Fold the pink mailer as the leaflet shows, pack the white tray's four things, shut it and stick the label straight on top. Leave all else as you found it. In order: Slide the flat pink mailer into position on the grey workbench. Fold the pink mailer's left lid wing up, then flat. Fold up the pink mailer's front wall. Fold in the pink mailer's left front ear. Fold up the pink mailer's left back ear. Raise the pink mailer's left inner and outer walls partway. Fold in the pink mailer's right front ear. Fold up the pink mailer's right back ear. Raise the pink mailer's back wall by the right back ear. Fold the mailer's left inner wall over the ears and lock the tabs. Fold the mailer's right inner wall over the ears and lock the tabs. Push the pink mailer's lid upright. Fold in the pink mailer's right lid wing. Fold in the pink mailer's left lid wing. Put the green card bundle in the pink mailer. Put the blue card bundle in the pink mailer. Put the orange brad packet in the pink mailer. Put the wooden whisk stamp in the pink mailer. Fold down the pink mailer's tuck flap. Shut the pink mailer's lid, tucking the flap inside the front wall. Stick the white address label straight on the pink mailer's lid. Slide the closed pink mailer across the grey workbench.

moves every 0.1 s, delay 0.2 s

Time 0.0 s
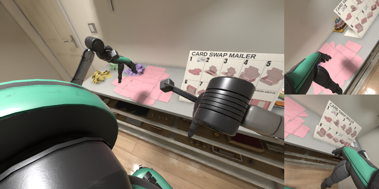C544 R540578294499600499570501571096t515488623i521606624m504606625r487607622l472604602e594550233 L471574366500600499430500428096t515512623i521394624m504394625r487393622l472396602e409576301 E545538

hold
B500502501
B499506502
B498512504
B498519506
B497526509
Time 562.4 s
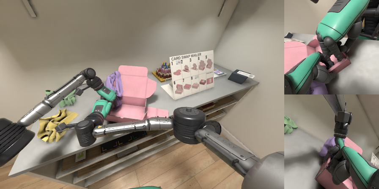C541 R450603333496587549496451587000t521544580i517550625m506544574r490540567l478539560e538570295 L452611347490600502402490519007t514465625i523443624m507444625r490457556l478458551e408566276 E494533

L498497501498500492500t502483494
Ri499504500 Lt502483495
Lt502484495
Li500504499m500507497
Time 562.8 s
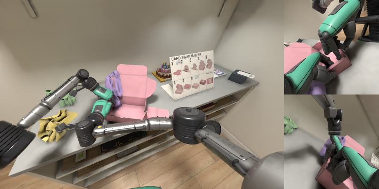C541 R449603333496587549496451587000t521544580i517550625m506544574r490540567l478539560e538570295 L451611347505600499402505519007t514465625i523443625m506443626r490457556l478458551e408567276 E494533

Ri499504501 L500498502t502485496
L500501502
L500504501m499506497
L500506501t502485495
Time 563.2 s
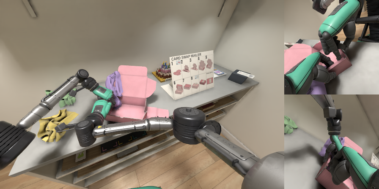C541 R449603333496587549496451587000t521544580i517551625m506544574r490540567l478539560e538570295 L451611347505600500402505519007t514465625i524443625m507444626r490457556l478458551e408567276 E494533

L500508502
Ri499503500
hold
hold
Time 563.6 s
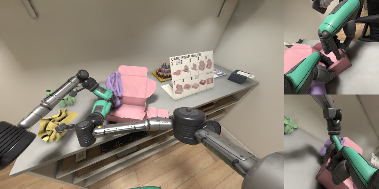C541 R449603333496587549496451587000t521544580i517552626m506544574r490540567l478539560e538570295 L451612348505600500402505519007t514465625i524443625m506444626r490457556l478458551e409567276 E494533

R501518507i499502500 L499509501
R500519508i499502500 L499511501
L499512502
L499513502
hold
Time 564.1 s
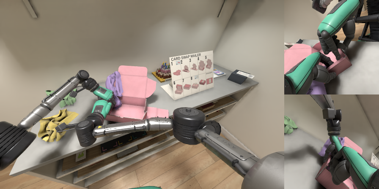C541 R449603334496587550496450587000t521544580i517551625m506544574r490540567l478539560e538570296 L451612348505600501402505519007t514466625i524443625m506444625r490457556l478458551e408567277 E494533

Lm500504499
hold
hold
Lt504475491i498508497m499509496r500500501l501501501
Lt506462482i497514494m498516491
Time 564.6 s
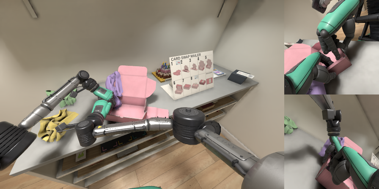C541 R449603334496587550496450587000t521544580i517551625m506544574r490540567l478539560e538570296 L451612348505600501402505519007t514466625i524443625m506444625r490457556l478458551e409567277 E494533

Lt507455475i496518491m498520488
hold
Lr500500499l500500499
Ri499502500 Li502518492
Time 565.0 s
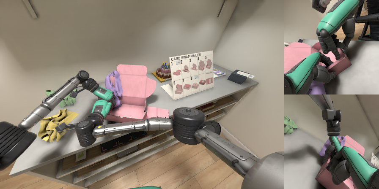C541 R449603334496587550496450587000t521544580i517551625m506544574r490540567l478539560e538570296 L451613348505600501402505519005t513464625i519444624m507445625r490457557l479459552e409567277 E494533

hold
hold
L496511500t506454474i492516492m497520489
L494511499t505460480i492513495m498516492
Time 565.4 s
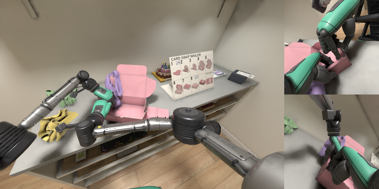C541 R449603334496587550496450587000t521544580i517550625m506544574r490540567l478539560e537570295 L451612348505600501402505519005t515465625i529445624m507445624r490457556l478459551e409567276 E494533

Ri499503500 L494511499t504467486i494510496m498513494
Lt504473489i498509496m499512494
Lt504476492i498508497m501511495
Ri499503500 Lt504479493i499507498m500510496
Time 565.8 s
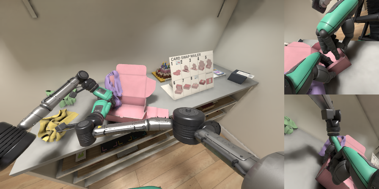C541 R449603334496587550496450587000t521544580i517551625m506544574r490540567l478539560e537570295 L450612348505600501402505519006t513464625i523443625m506444625r490457556l478459551e408568276 E494533

Ri499503500 Lt503481494m500509497
Ri499503500 Lt503482494i499506498
Ri499503500 Lt503483495i499506498m499508497
R501515507497506498500i499503500 Lt503484495
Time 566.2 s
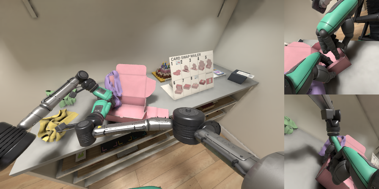C541 R449603334496587550496450587000t521544580i517551625m506544574r490540567l478539560e537570295 L450612348506600501402505519006t513464625i523442625m507443626r490457556l478459551e408568276 E494533

R500510506497513498500i499503500 Li499505498
R499506505497511498500 Lt503485495
R499502505 Lm499508497
R501501504
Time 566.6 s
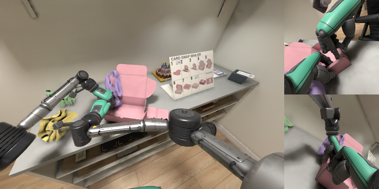C541 R449603333502587548506452587000t521544580i517550625m506544574r490540567l478539560e533570293 L451612347506600501402506519007t514464625i523442625m507443626r490457556l478459551e408567275 E494533

Ri499505501
hold
hold
Ri499502500 Lt502486496
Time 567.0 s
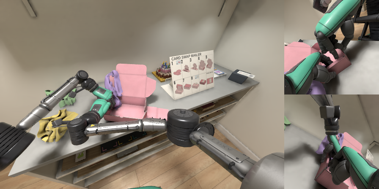C541 R450603334503588547506453588000t521544580i517550625m506544574r490540567l478539560e532570293 L451612347506600501402506519007t514464625i523442625m506443626r490457556l478459551e408567275 E494533

Ri500499500
R498502502i500499500
R498503502
hold
hold
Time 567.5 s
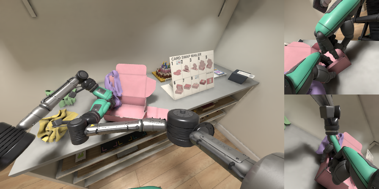C541 R449603334503588547506453588000t521544580i517548625m506544574r490540567l478539560e532570293 L451612347506600501402506519007t514464625i523442625m506443626r490457556l478459551e408567275 E494533

Ri500499500
R499496500e500495502
R500485498e502492505
R508479497500495500500e515492509
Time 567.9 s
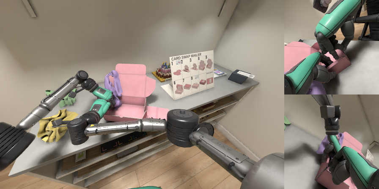C541 R449602334503588547506453588000t521544580i517548625m506544574r490540567l478539560e532570293 L451612347506600500402506519007t514464625i523442625m506443626r490457556l478459551e408567275 E494533

R520483497501488500500e538495513
R529488499502483500500e555494514
R532493499501480501500
R529496503501480501500
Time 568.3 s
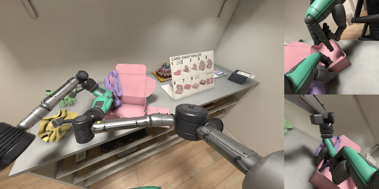C541 R456595332496587549493451587000t521544580i517548624m506544574r490540567l478539560e545567298 L451613347506600501402506519007t514464625i523442625m506443626r490457556l478459551e408567275 E494533

R525499507500480502500
R521503511499480503500
R518505515498480504500e553488492
R517507517498480505500e547486490
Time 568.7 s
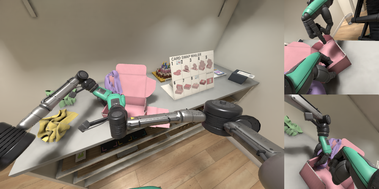C541 R466594334479586546470450581000t521544580i517548624m506544574r490540567l478539560e570564298 L451613347506600501402506519007t514464625i523442625m506443626r490457556l478459551e408567275 E494533

R516507517497480505500
R516508517497480505500
R516508518498480505500
R516508518498480505500
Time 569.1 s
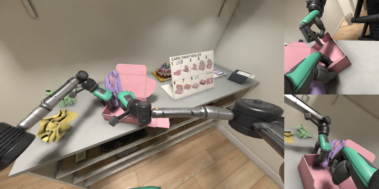C541 R472596340462586535452450572000t521544580i517548624m506544574r490540567l478539560e587558294 L451613347506600501402506519007t514464625i523442625m506443626r490457556l478459551e408567275 E494533

R515507518497480505500
R512505515498485504500
R506503509
hold
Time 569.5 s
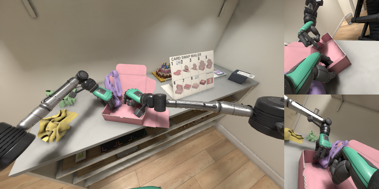C541 R478598346449584521438448559000t521544580i517548624m506544574r490540567l478539560e594552291 L451613347506600501402505520007t514464625i523442625m506443626r490457556l478459551e408567275 E494533

R499501502
hold
hold
hold
hold
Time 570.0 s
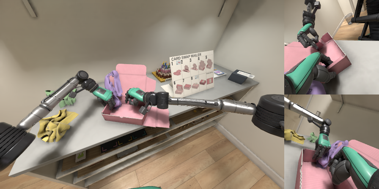C541 R479599346449583520438447558000t521544580i517548624m506544574r490540567l478539560e595552291 L451613347506600501402505519007t514464625i523442625m506443626r490457556l478459551e408567275 E494533

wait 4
L499506499499500500500t503482494i499507498m499510496
L501502499500499500500t504469486i498513495m499516492r500500502l500500501
L501501499500497500500t507457476i497520491m498522488
R502500500500499500500 L501501499500494500500t507456474i496521490m498522487r499500500
R511497500500496498500 L502502499500493500500i494520491l500500499
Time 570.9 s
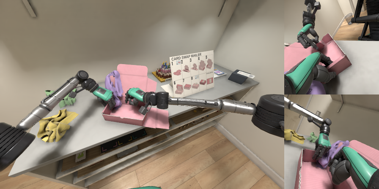C541 R479599346449583520438448558000t521544580i517548624m506544574r490540567l478539560e595552291 L451612347506600501402505519006t514463625i524443625m508443626r490457557l478459552e408568274 E494533

R521493501500492496500 L502502498499493500500t506455474i492517492r500500499
R531489503500488494500 L503502499499493500500m498521488
R538488505500486493500 L502502499499493500500
R544487506501486492500 L501502500500492500500i495518491
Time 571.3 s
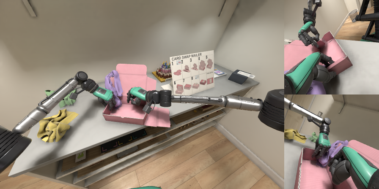C541 R484597346450585517431450553000t521544580i517548624m506544574r490540567l478539560e598539291 L452612347506600502401505509003t514463625i526445624m506445625r490457556l478459551e406569271 E494533

R549490507500487491500 L501502499500493500500
R550501508499493490500e502467490 L501502499500495499500
R550514511498500489500e509490490 Li493516492
R550523511498505490500e513502490
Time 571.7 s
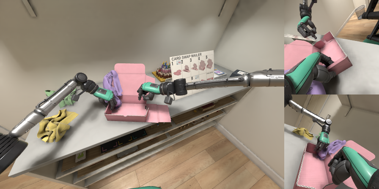C541 R503593349457590510418457538000t521544580i517548624m506544574r490540567l478539560e599517288 L453612347505600503400505500003t514464625i528446624m506445625r490457556l478459551e404571269 E494533

R548523511499506490500e512504491 L500502499499500500500
R546523510499506490500e513508491 L500502499
R544521511499506491500e511507492
R538518509499505492500e508505494
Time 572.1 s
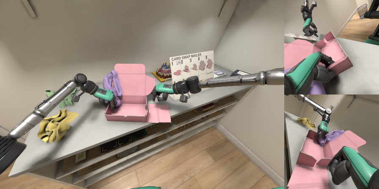C541 R524602353471595510415470544000t521544580i517548624m506544574r490540567l478539560e604519284 L453612347505600503400505498003t514464625i529447624m507445625r490457556l478459551e404571269 E494533

R530515507499504494500e505504496
R518509504500503496500e503503498
R507503502500501498500
hold
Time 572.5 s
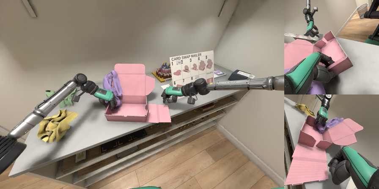C541 R539609356481598511416478550000t521544580i517548624m506544574r490540567l478539560e607521282 L453612347505600503400505499003t514464625i529447624m507445625r490457556l478459551e404571269 E494533

hold
hold
hold
hold
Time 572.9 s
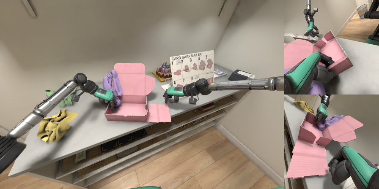C541 R540609357482598511416479550000t521544580i517548624m506544574r490540567l478539560e607521282 L453612346505600503400505499003t514464625i529447624m507445625r490457556l478459551e404571269 E494533

R500499499
hold
hold
hold
Lt507456475i491514493
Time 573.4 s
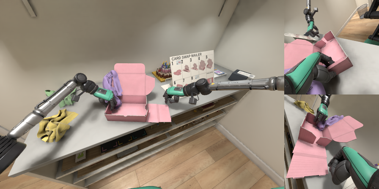C541 R540609356482598511416479550000t521544580i517548624m506544574r490540567l478539560e607521281 L453612346505600503400505499003t514464625i529447624m507445625r490457556l478459551e404571269 E494533

Lt504469485i493507496m499510493r500501502l501500501
Lt502496496i497493500m500494498r500502507l501501503
Lt501514500i501484501m500484500l501502507
Lt501518500i501484501m500484500l500502505
Lt500518500i500487500m499487500r500501504
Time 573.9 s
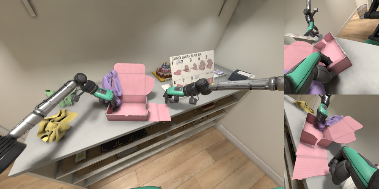C541 R540609356482598511416479550000t521544580i517548624m506544574r490540567l478539560e607521281 L453612347506600503400506499009t515463624i523440625m507440624r490458558l478459553e404571269 E494533

Lt500507500i500496500m499494500r500500504l500500502
Lt500501500i500501500m500500501r500500505l501500502
L499502499t500498500m500503500r500500506
L500496498t500498500i500503500m500503500r500500507l501500502
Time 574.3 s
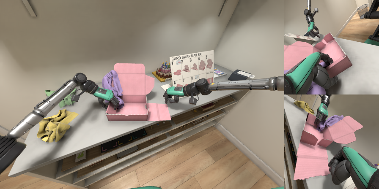C541 R540609356482598511416479550000t521544580i517548624m506544574r490540567l478539560e607521282 L453611347506600503400506499041t515481624i524425625m506424625r490459562l478461558e404571269 E494533

L500488496r500500507l500500501
L501482496r499500505
L501478496r500500499
L501474496r500500498e494489501
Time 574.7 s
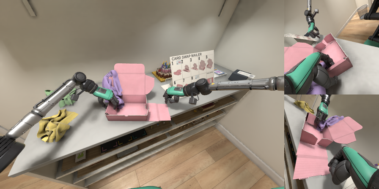C541 R540609356482598511416479550000t521544580i517548624m506544574r490540567l478539560e607521281 L454608345506600502400506498037t515479624i524427625m506427625r490460570l479461560e402570268 E494533

L501470496
L501472496i500499500r500500498
L501478497r500500498
L500488498r500500498
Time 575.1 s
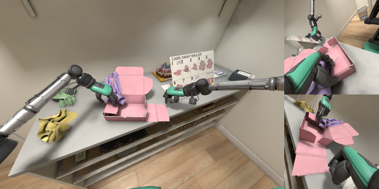C541 R540609356482598511416479550000t521544580i517548624m506544574r490540567l478539560e607521281 L454598344506600502400506499036t515479624i524428625m506427625r490460568l478461560e400566269 E494533

hold
hold
L500500500
hold
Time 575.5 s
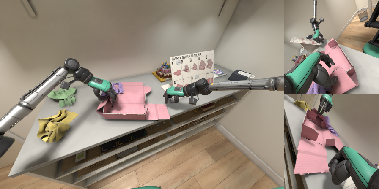C541 R540609356482598511416479550000t521544580i517548624m506544574r490540567l478539560e607521281 L454593343506600502400506499037t515479624i524427625m506427625r490460566l478461560e400565269 E494533

hold
L501499499
hold
hold
R499497499 L499498500t500501500i500499500m500499500
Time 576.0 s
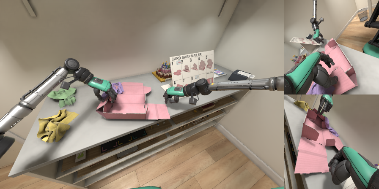C541 R540609356482598511416479550000t521544580i517548624m506544574r490540567l478539560e607521281 L454593343506600502400506499037t515479624i524427625m506427625r490460566l478461560e400565269 E494533

R496488494501502501500 L497489503500497500500t500507500i500494500m500493500
R490478489502504503500e510494487 L496480506500494499500t500512500i500488500m500488500
R478473486502500505500e510501489 L495482508501489498500t500516500i500484500m500484500
R465474487503493506500e507511496 L494489509502484498500t500517500i500483500m500483500
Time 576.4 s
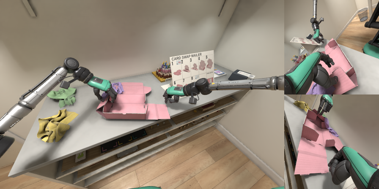C541 R539606355481598512417478552000t521544580i517548624m506544574r490540567l478539560e609519278 L454590344506600502400506496045t515483624i524423625m506423625r490460566l478461560e400563270 E494533

R456479489503488506500e500515506 L494496510501481498500
R453484492503486506500e492515512 L495498510501481497500
R451491494502488505500 L495499510501480497500m500499500
R452497496502492503500 L495497510502480497500
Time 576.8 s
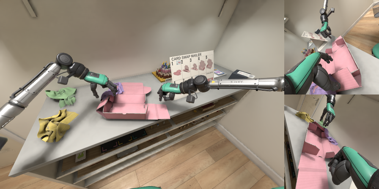C541 R523595350472595513414469542000t521544580i517548624m506544574r490540567l478539560e609523280 L452586348508600505404509474082t515501624i524404626m506404625r490460566l478461560e396564267 E494533

R453506496500496500500 L496499509502481497500
R455510497499499498500 L496499510502481497500
R460514498499500498500 L495499510502481497500
R468518499500500498500 L495499510501481497500
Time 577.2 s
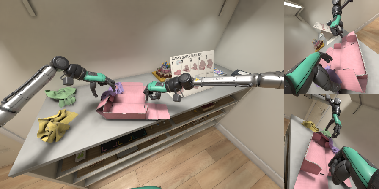C541 R503596348469594511411467532000t521544580i517548624m506544574r490540567l478539560e597522290 L450585352510599509415514448083t515502624i524404625m506404625r490460566l478461560e394565263 E494533

R479523499500500497500 L496498510502480497500
R489526500499501497500 L496498509502480498500
R494526500499500497500 L496498509502481498500
R496525500 L496498509501482497500
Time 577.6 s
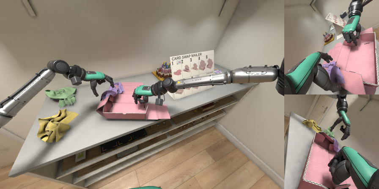C541 R492604347473596510410471532000t521544580i517548624m506544574r490540567l478539560e587524296 L448585357511598514434518427083t515502624i524404625m506404625r490460566l478461560e392566260 E494533

R498521500500500499500 L498499506501488498500
R500517500
R500514500
R500514499
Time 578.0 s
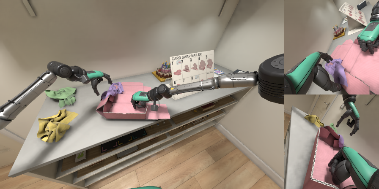C541 R490614347475596509409474533000t521544580i517548624m506544574r490540567l478539560e584529298 L447584360511598518451521415083t515502624i524404625m506404625r490460566l478461560e392566259 E494533

R500513500
R500512501
R500508500
R502509499500500499500
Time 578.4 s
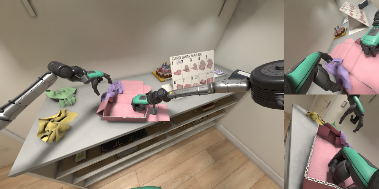C541 R490619348475596509409473533000t521544580i517546624m506544574r490540567l478539560e584534299 L447584360510598518451521415083t515502624i524404625m506404625r490460566l478461560e392566260 E494533

hold
hold
Ri500502501
hold
L500500502
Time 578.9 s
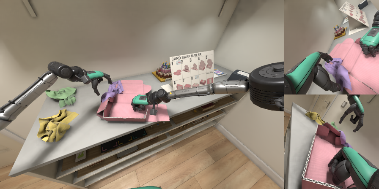C541 R490619348475596510409473533000t521544580i518547624m506544574r490540567l478539560e584534299 L447584360510598518451521415083t515502624i524404625m506404625r490460566l478461560e392566260 E494533

Ri499503501 L499501502
L499501502
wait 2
Ri499504501
L499502501497498498500t500493500i500505500m500505500
L496505500494493493500t500488500i500511500m500511500
R500508500i499505502 L494508499492489490500t500489500i500512500m500512500
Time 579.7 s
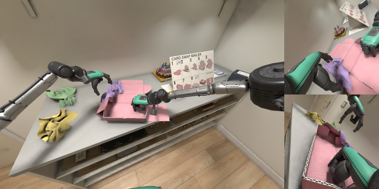C541 R490619348475596509409473533000t521544580i517547624m506544574r490540567l478539560e584534299 L446585360511598517452520415080t515501624i524405626m506405625r490460566l478461560e392566260 E494533

L493509498491488489500i500502500m500503500
L493509498490489489500t501480499i499508500m500509499r500500497l501500498e497500495
Ri499504501 L493509498490489488500t500496500i500502500m500503500r500500499l501500500
Ri499503501 L493509498490488489500t501485498i499511499m500510498r500500498l500500499
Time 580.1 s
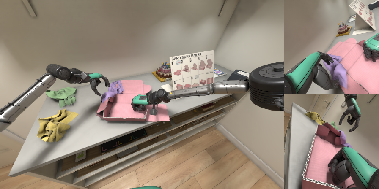C541 R490619348475596509409473533000t521544580i517547624m506544574r490540567l478539560e584534299 L444588359524597507469515406055t515486624i524415626m506416625r490460565l479461559e391568258 E494533

L493510498490488489500t499509500i500498500m500497500r500500502l500500501
L494510498491489489500
Ri499505501 L496513498491490490500
Ri499506502 L500513499493492493500
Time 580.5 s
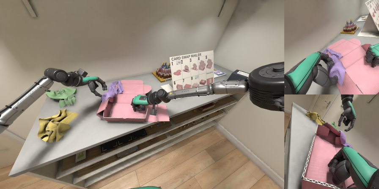C541 R490619348475596509409473533000t521544580i517547624m506544574r490540567l478539560e584534299 L442592357539592500487505401052t515485624i523418626m506419625r490460566l479461559e391569256 E494533

L504513500
Ri499507502 L506512501499499499500
Ri499506502 L507512501
L506513502
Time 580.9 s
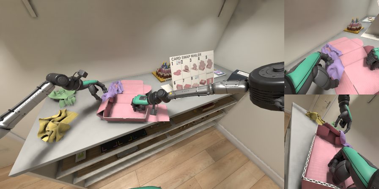C541 R490619348475596509409473533000t521544580i517547624m506544574r490540567l478539560e584534299 L444596356545589497494500400057t515489624i523417626m506417625r490460566l479461559e391571255 E494533

L506513501
L505510501
Li500501500
hold
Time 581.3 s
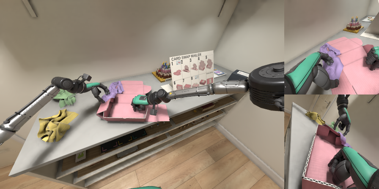C541 R490619348475596510409473533000t521544580i517547624m506544574r490540567l478539560e584534300 L446600356545589498494500400057t515489624i524416626m506417625r490460566l479461559e392573255 E494533

Ri499506502
Lm500501501
hold
Ri499507502 Li500501500m500502501
hold
Lt501500501
Ri498507502
Li500499500m500503500
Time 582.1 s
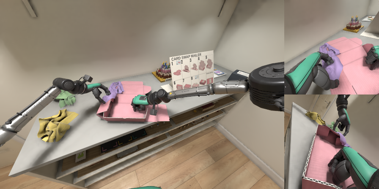C541 R490619348475596509409473533000t521544580i517547624m506544574r490540567l478539560e584534299 L446601357545589498494500400058t515489624i524417626m506416626r490460566l479461559e393573255 E494533

hold
Lm500503499
Lt500499500i500503500m500505499
Ri498508502 L500503499t500497500i500505500m500506500
L500503498m500505500
L500503498t500496500m500501500
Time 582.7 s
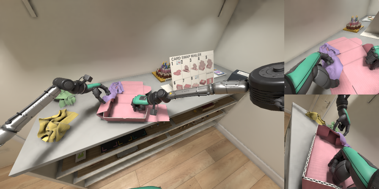C541 R490619348475596509409473533000t521544580i517547624m506544574r490540567l478539560e584534299 L446600357545589497494500400057t515489625i524418626m507417625r490460566l479461559e392573255 E494533

Lt500501500i500501500
L500503499499500500500t501484497i499510499m499511498r500500498l500500499
Lt502468492i498518497m499519496r500500497l501500497
Ri498509502 Lt503461487i498523495m499524494r500500497
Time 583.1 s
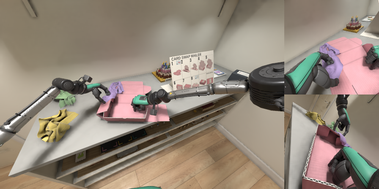C541 R490619348475596509409473533000t521544580i517547624m506544574r490540567l478539560e584534299 L446600356545589498495500400054t515486625i524420626m507415626r490460566l479461559e392573255 E494533

L501504499t502477492m499522495r500500497l501499497
Lt500493498i500508498m500517496r500500497
Ri498510502 Lt500499501i500506500m500512498r500500497l500500498
Lt499501502m500510499r500500497l500500498
